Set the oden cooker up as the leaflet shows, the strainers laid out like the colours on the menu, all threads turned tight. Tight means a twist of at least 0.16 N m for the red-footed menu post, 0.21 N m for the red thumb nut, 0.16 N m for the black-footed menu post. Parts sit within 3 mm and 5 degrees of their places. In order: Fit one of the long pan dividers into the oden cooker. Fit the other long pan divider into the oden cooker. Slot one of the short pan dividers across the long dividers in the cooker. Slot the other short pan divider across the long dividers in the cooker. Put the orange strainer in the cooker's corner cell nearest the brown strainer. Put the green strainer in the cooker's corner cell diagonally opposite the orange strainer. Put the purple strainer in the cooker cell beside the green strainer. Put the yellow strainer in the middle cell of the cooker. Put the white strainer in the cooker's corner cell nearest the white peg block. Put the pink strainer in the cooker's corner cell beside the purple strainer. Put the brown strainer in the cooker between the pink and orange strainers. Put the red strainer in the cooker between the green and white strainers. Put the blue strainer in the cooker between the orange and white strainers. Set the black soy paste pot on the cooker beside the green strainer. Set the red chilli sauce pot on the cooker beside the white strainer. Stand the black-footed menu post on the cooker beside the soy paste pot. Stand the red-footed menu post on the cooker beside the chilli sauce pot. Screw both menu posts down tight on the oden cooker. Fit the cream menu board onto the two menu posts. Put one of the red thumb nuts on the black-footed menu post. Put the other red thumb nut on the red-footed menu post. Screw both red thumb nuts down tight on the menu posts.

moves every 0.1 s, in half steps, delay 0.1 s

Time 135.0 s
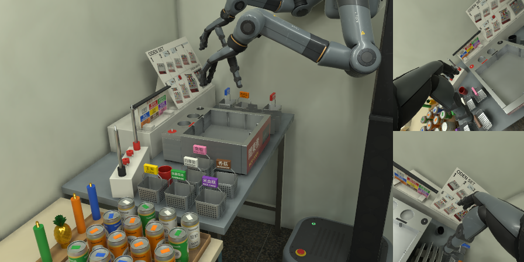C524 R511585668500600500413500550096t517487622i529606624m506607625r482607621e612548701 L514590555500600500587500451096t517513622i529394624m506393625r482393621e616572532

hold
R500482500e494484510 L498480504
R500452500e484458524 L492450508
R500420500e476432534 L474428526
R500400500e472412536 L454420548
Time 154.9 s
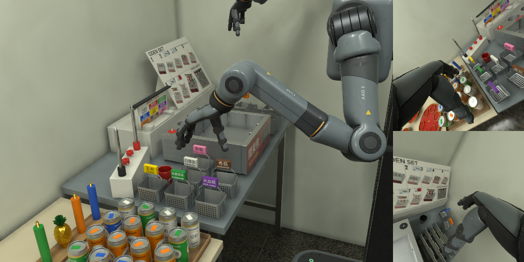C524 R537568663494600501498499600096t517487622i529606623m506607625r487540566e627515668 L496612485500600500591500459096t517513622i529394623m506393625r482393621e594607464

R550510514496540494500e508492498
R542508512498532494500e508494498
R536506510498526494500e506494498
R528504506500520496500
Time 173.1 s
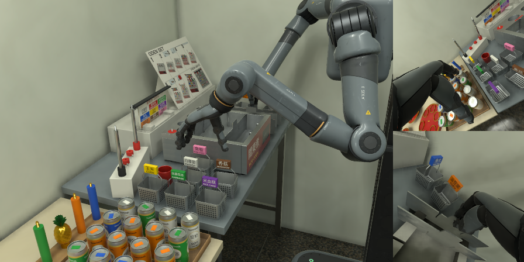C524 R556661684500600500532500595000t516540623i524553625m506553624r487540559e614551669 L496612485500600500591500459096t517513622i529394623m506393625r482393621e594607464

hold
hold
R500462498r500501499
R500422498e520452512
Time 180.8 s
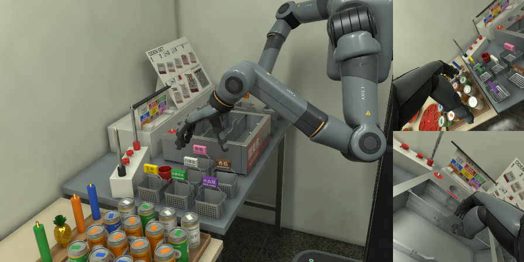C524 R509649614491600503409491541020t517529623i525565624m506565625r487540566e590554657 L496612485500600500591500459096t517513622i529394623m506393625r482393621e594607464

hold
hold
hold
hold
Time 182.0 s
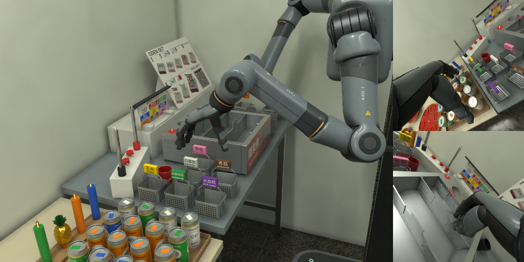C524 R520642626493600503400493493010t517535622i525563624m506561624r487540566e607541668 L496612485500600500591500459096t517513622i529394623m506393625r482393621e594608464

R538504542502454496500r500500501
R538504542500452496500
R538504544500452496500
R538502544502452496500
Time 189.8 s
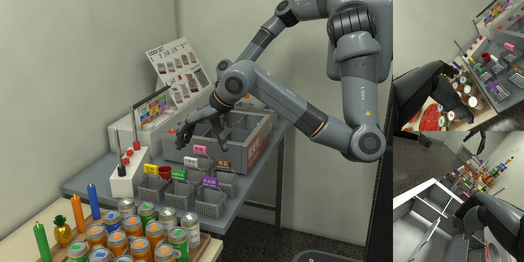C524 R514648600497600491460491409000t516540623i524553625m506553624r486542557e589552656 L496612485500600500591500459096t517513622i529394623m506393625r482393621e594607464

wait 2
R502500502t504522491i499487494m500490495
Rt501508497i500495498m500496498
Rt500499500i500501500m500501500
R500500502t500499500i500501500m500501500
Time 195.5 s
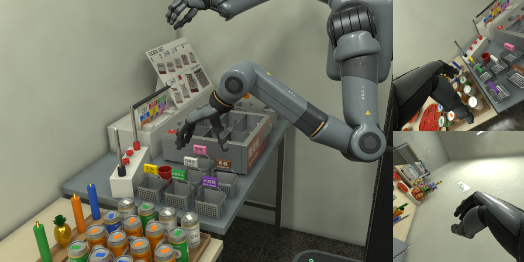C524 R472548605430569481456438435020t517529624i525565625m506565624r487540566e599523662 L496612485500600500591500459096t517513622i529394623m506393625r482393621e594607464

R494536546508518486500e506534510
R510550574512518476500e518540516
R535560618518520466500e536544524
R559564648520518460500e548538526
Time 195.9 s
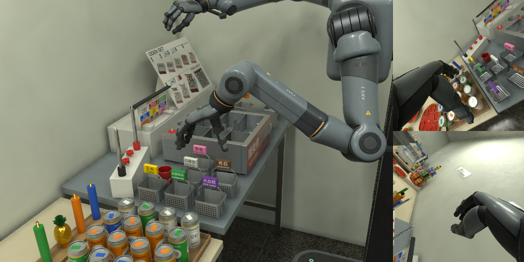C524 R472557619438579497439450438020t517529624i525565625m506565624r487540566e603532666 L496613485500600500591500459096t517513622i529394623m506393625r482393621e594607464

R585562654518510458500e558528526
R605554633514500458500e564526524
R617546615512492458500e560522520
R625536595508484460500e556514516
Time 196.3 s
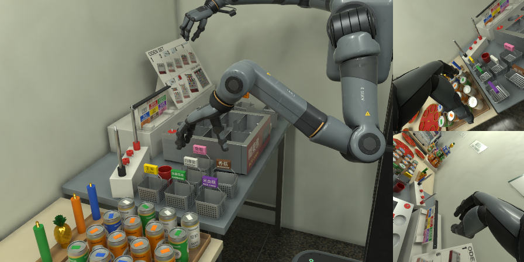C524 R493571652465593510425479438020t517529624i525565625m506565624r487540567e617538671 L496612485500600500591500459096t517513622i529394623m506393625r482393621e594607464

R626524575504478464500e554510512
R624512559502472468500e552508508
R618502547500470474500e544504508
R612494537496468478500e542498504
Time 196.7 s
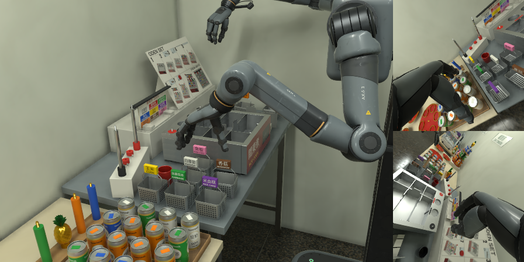C524 R521576667487599509435498424020t517529624i525565625m506565624r487540567e629540673 L496612485500600500591500459096t517513622i529394623m506393625r482393621e594607464

R602488527494468482500e536498502
R590482521496470486500e532494500
R576484518496472490500e526498500
R564484514496476492500e520498500
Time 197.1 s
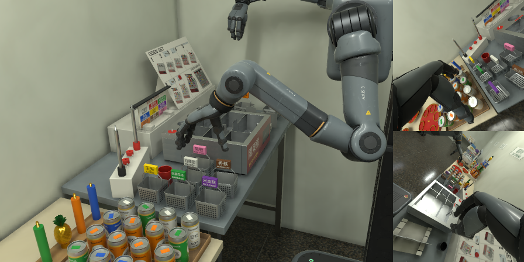C524 R543573673496600504454502411020t517529624i525565625m506565624r487540567e637539673 L496612485500600500591500459096t517513622i529394623m506393625r482393621e594607464

R552486510496480494500e516496500
R538488508496486496500e510498500
R524492504498490496500
R512496502
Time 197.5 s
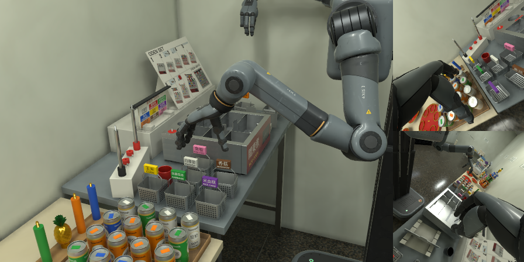C524 R553571675499600500467500406020t517529624i525565625m506565624r487540567e641538672 L496613485500600500591500459096t517513622i529394623m506393625r482393621e594607464

R502498500
hold
hold
hold
R500516500498500500500t500501500i500498500
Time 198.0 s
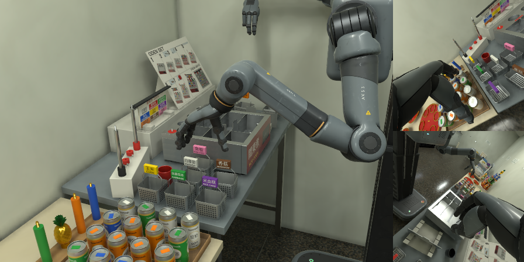C524 R554570675500600500468500405020t517529624i525565625m506565624r487540567e641538672 L496612485500600500591500459096t517513622i529394623m506393625r482393621e594607464

R500538500t500505499i500496499m500499500
R500572500t500501500i500498500
R500600500m500498500
R500616500i500501500
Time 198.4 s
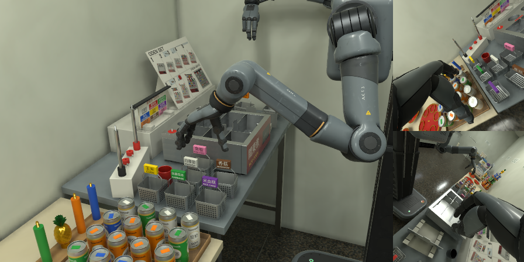C524 R554582675500600500468500405016t517531624i525562625m506564624r487540567e642543672 L496612485500600500591500459096t517513622i529394623m506393625r482393621e594607464

R500618502
R500614500e494538498
R500614500e494538496
R500616500e490546494
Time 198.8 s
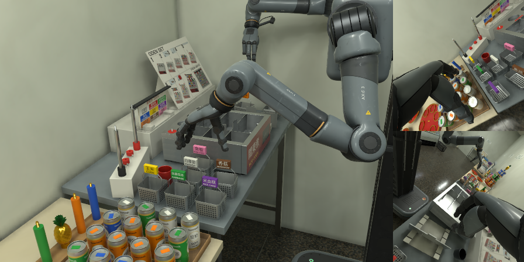C524 R554608675500600499468499405016t517530624i525563625m506563624r487540567e641552672 L496612485500600500591500459096t517513622i529394623m506393625r482393621e594607464

R500614500e486550492
R500614500e484550490
R502614500e480550488
R500600500
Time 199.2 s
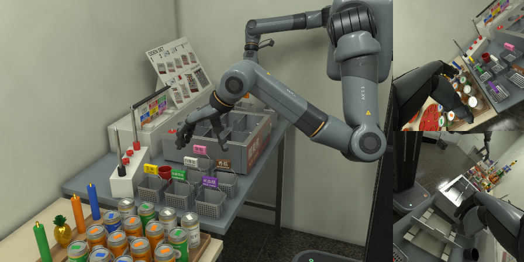C524 R554633675500600499468499405016t517530624i525563625m506563624r487540567e637563669 L496612485500600500591500459096t517513622i529394623m506393625r482393621e594607464

R500586500500500502500
R502562500
R502534500
R500514500
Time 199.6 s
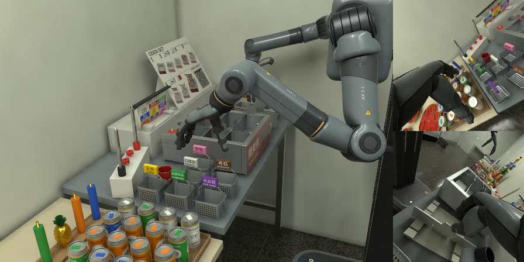C524 R554650675500600499468499405016t517530624i525563625m506563624r487540567e634570667 L496612485500600500591500459096t517513622i529394623m506393625r482393621e594607464

hold
hold
hold
hold
R494520500
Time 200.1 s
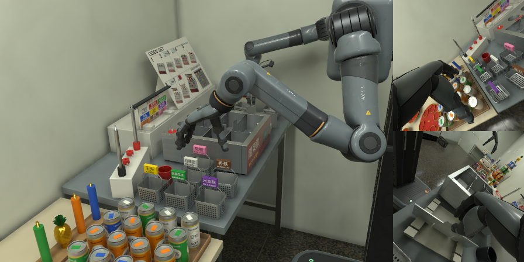C524 R554651675500600499468499405016t517530624i525563625m506563624r487540567e634570667 L496612485500600500591500459096t517513622i529394623m506393625r482393621e594607464

R488540500t500503500i500497500m500498500
R490544500500502500500t500506500i500495500m500496500
R496538500m500496500
R500524500t500505500i500495500m500496500
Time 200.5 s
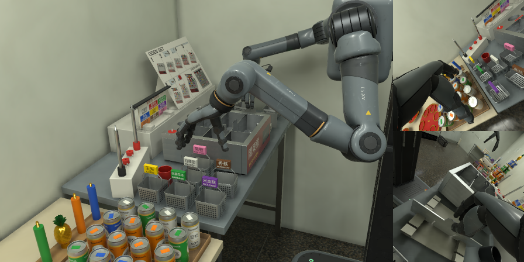C524 R552659675500600499468499405010t517534624i525560625m506560624r487540567e629575664 L496612485500600500591500459096t517513622i529394623m506393625r482393621e594607464

Rt500505500i500495500m500496500
Rt500505500i500495500m500496500
Rt500505500i500495500m500496501
Rt500501499i500499499m500495500
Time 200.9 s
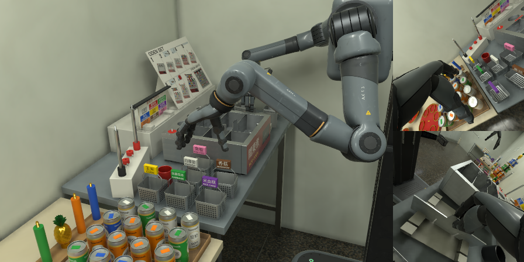C524 R552661675500600499468499405000t517539624i524555625m506556624r487540567e629576664 L496612485500600500591500459096t517513622i529394623m506393625r482393621e594607464

Rt500507497i500496498m500498498
Rt502520492i499490496m500493495r500500498
Rt504531486i499485494m500489493r500500497
R500492500t505533484i499483493m500487493r500500497
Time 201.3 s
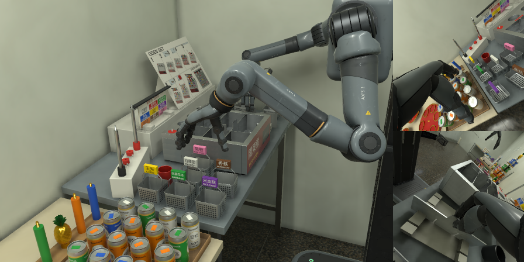C524 R552661675500600499468499405000t516540623i524554625m506554624r487540565e629576664 L496612485500600500591500459096t517513622i529394623m506393625r482393621e594607464

R500466500t505531484r500500497
R498432498i499482492m500486492r500500497
R498402494t505530485r500500497e530450524
R494386484r500500497e528444524
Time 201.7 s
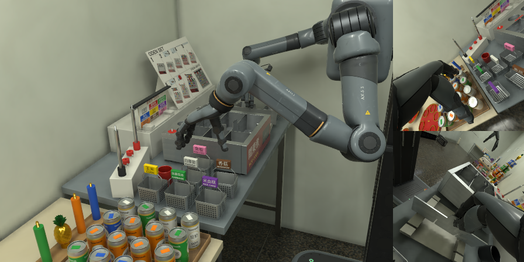C524 R552651675500600499468499405000t516541623i524554625m506554624r487540561e633569667 L496612485500600500591500459096t517513622i529394623m506393625r482393621e594607464

R480390462498500500500e522454516
R468406438496502500500r500501498e510470510
R458438418496504502500e496488504
R447464404494504502500e484504498
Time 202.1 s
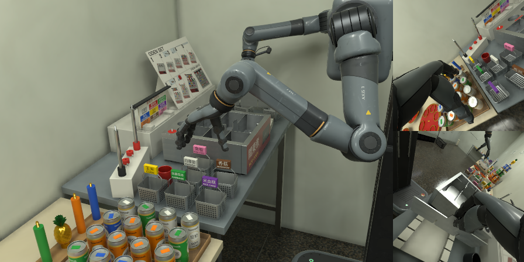C524 R547629665499600498466498406000t516541623i524554625m506554624r487541558e636562670 L496612485500600500591500459096t517513622i529394623m506393625r482393621e594607464

R445484398494504502500t506531485r500501498e472516494
R445492396494504502500e466520492
R445494394494504504500e460526488
R447494396494504504500e458524486
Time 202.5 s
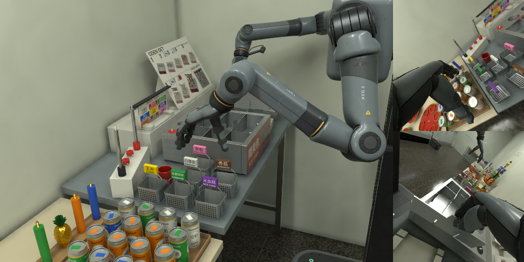C524 R535626642498600494464494407000t516541623i524554625m506554624r487542557e628567668 L496612485500600500591500459096t517513622i529394623m506393625r482393621e594607464

R451494406494504502500e458520486
R460496426496502502500
R476504450496502502500
R490510476
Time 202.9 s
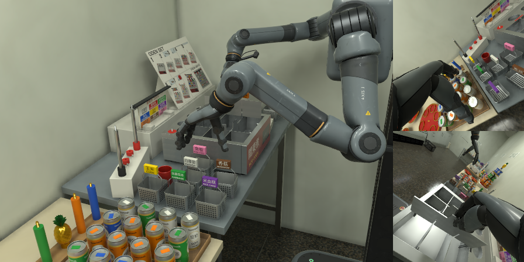C524 R525626623496599491462490408000t516541623i524554625m506554624r487542556e620571665 L496613485500600500591500459096t517513622i529394623m506393625r482393621e594607464

R498508494
R500500500500500502500
hold
hold
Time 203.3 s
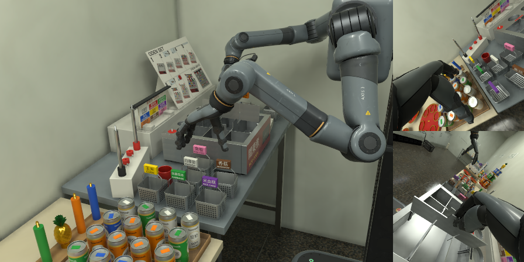C524 R524627621495599490462489408000t516541623i524554625m506554624r487542556e620572664 L496612485500600500591500459096t517513622i529394623m506393625r482393621e594607464

hold
hold
R502498500
hold
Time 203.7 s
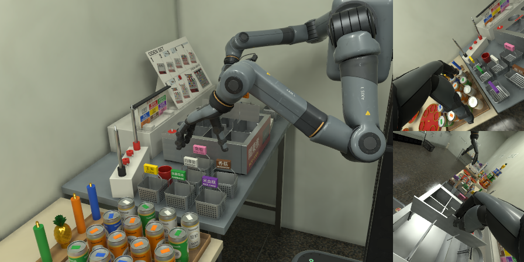C524 R524627621495599490462489408000t516541623i524554625m506554624r487542556e620572664 L496612485500600500591500459096t517513622i529394623m506393625r482393621e594607464

hold
R500498500
R496500500502504496500
R492502500502506494500
R490504500502506494500
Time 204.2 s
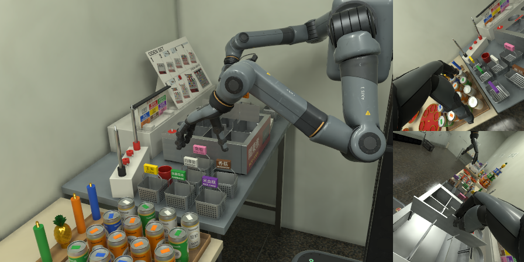C524 R524628621497600491460490409000t516541623i524554625m506554624r487542556e619572664 L496612485500600500591500459096t517513622i529394623m506393625r482393621e594607464

R494504500
R498506500
R502508500
R502508498
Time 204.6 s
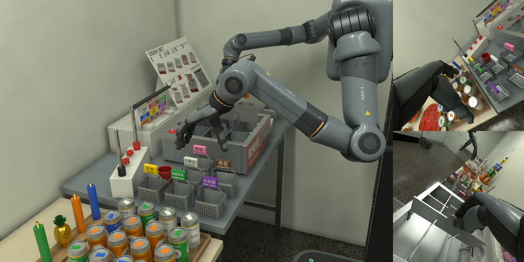C524 R523630621499600491458492410000t516541623i524554625m506554624r487542556e618573663 L496612485500600500591500459096t517513622i529394623m506393625r482393621e594607464

R500508498
R500506500
hold
R502498500
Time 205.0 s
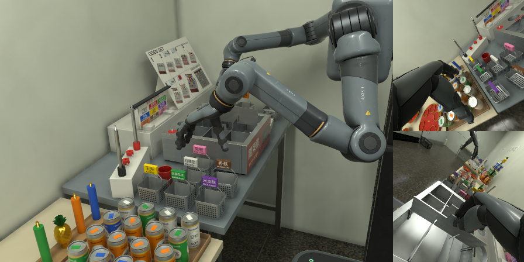C524 R523632621499600491458492410000t516541623i524554625m506554624r487542556e618573663 L496612485500600500591500459096t517513622i529394623m506393625r482393621e594607464

R502498500
hold
R500502500
R500516500
R500532500t507530484i498481491r500501500
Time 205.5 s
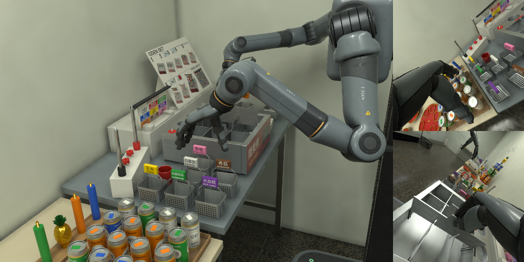C524 R523633621499600491458492410000t516541623i524554625m506554624r487542556e617574663 L496612485500600500591500459096t517513622i529394623m506393625r482393621e594607464

R500540498
R500540498
R500540500
R502538500
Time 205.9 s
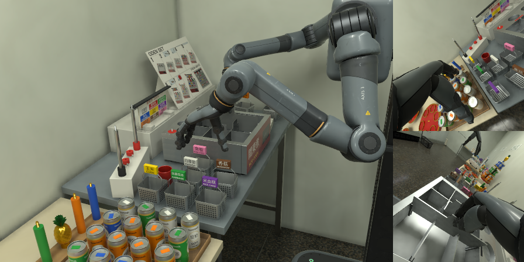C524 R522642621499600491458492410000t517541623i524554625m506554624r486543556e616578660 L496612485500600500591500459096t517513622i529394623m506393625r482393621e594607464

R502530500
R500520500
R500510500
hold
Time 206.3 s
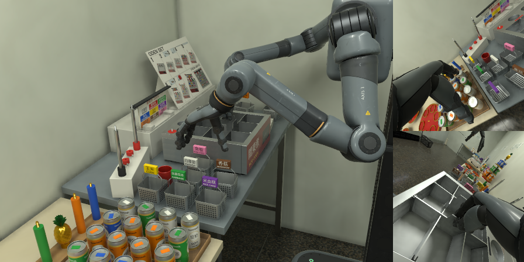C524 R522648621499600491458492410000t517541623i524554625m506554624r486543556e616580659 L496612485500600500591500459096t517513622i529394623m506393625r482393621e594607464

hold
Rt506529486i499482492m500487493
Rt503514495i499491497m500494497
Rt500499500i500501500m500499500
Rm500501500
Rt500499500i500502500m500502500
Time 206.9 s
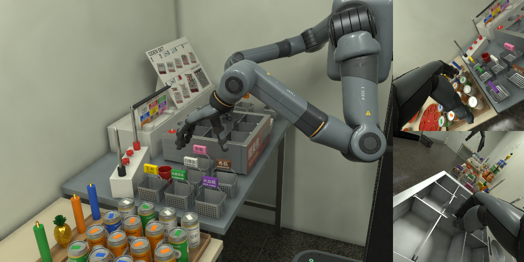C524 R522648621499600491458492410000t517539624i524555625m506555624r486543556e616580659 L496612485500600500591500459096t517513622i529394623m506393625r482393621e594607464

Rt500499500i500502500m500502500
Rt500498500i500503500m500503500
Rt500490500i501509500m500509500r500498504
Rr500497506
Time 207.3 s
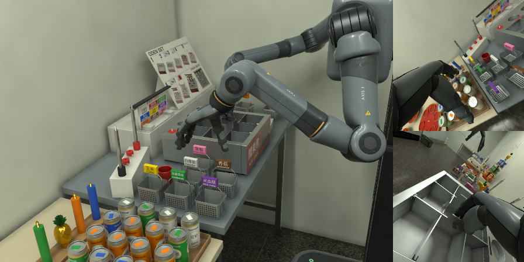C524 R523648621499600492458492410008t517535624i525560625m506560624r487542557e616580659 L496612485500600500591500459096t517513622i529394623m506393625r482393621e594607464

R500500500m500505500r500498507
Ri500502499r500500506
Rr500500504
hold
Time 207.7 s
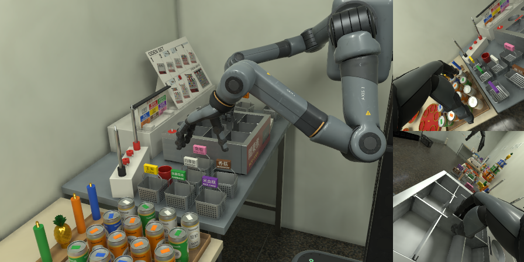C524 R523648621499600492458492410020t517529624i525565624m506565624r487540566e616580659 L496612485500600500591500459096t517513622i529394623m506393625r482393621e594607464

Rr500500501
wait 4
R502472506500508498500t500496500i500503500m500504500
R504448514500518498500e524470524
R510460530502532498500
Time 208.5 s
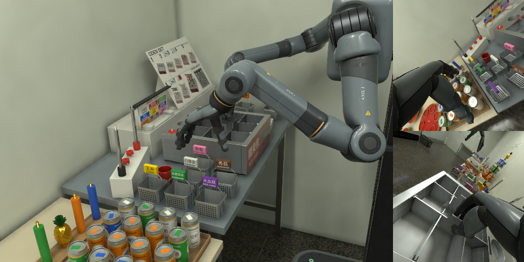C524 R523644622499600492454492412024t517527624i525567624m506567624r487540566e618577661 L496612485500600500591500459096t517513622i529394623m506393625r482393621e594607464

R514488542502544496500
R514500546500548496500
R512500546500550498500
R512500548502550498500
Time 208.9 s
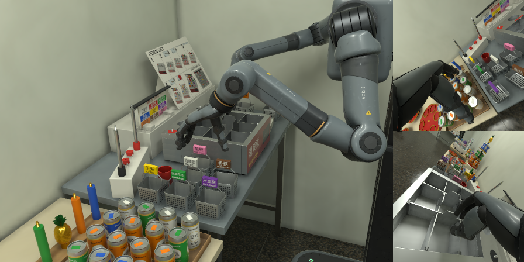C524 R525641631499600492428494431027t516525624i525568624m506569624r487540566e629574665 L496612485500600500591500459096t517513622i529394623m506393625r482393621e594607464

R514500548502550496500
R514500546502552496500
R512500546502550498500
R512500548502550498500
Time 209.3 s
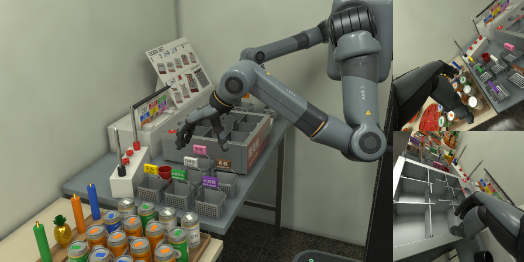C524 R528641642499600494407497464028t516525624i525568624m506569624r487540566e638573666 L496612485500600500591500459096t517513622i529394623m506393625r482393621e594607464

R514500548502552496500
R514502546502552496500
R512500546502550498500
R514500546502550498500
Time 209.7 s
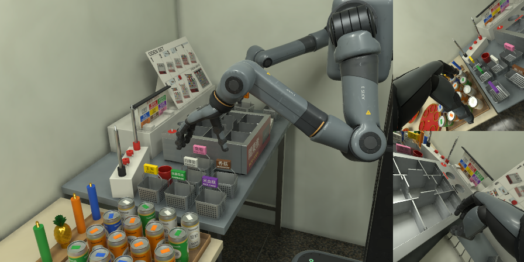C524 R531641652499600495400499501028t516525624i525568624m506569624r487540566e645577663 L496612485500600500591500459096t517513622i529394623m506393625r482393621e594607464

R514502546502552498500
R514502548502552498500
R512500546502550498500
R512500546502550498500
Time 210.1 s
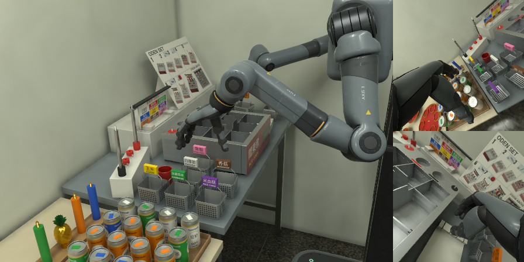C524 R534641663499600496408500539028t516525624i525568624m506569624r487540566e648582659 L496612485500600500591500459096t517513622i529394623m506393625r482393621e594607464

R512500546502550498500
R514500546502550498500
R514500546502550498500
R514500546502550498500
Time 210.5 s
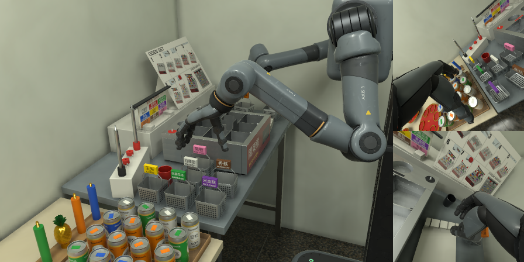C524 R537641673499600497429501571028t516525624i525568624m506569624r487540566e646587656 L496612485500600500591500459096t517513622i529394623m506393625r482393621e594607464

R512500546502550498500
R512500546502550498500
R512498546502550498500
R514500546502550498500e466508496
